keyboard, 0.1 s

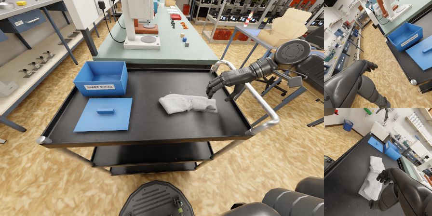R 259 315 323, -12 99 1, -99 -12 10, 62, tips 15 8 124, 21 84 125, 4 85 125, -12 86 122, -27 83 111. L -453 174 135, 0 100 0, 18 0 -98, 96, tips 15 13 123, 21 -104 125, 4 -107 126, -12 -107 122, -28 -104 102. Base. Head -16 40. Camera 1229, 4 78 63, 100 -5 0

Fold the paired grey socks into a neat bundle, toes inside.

R> a1 f11 s1 x9 thumb 0 1 0 middle 0 -1 0 ring 0 -1 0
